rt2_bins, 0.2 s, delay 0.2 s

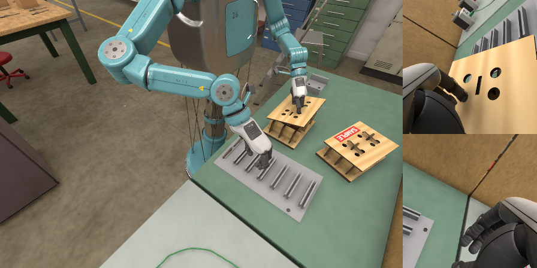R 450 -396 1116, 3 14 -99, 97 -26 0, 23, tips 15 28 124, 21 65 126, 4 66 125. L 426 33 1000, 26 0 -97, -58 80 -15, 37, tips 16 -11 124, 15 -81 125, 6 -45 63. Base. Camera 559 -740 1587, -45 49 -74, 75 66 -2

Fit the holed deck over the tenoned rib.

0 128 128 128 128 128 128 195 128 128 128 128 128 128 128 128 128 130 128 127 128 133 128 198 128 128 128 128 128 128 128 128 128 128 128 128
